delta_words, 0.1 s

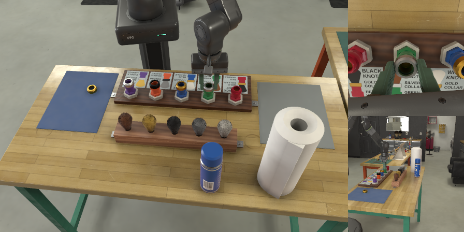R 72 715 718, 1 100 0, -100 1 3, 35. Camera 1566, -5 77 64, 100 6 0

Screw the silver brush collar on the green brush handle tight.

R left 1 away 1 cw 27 close 6
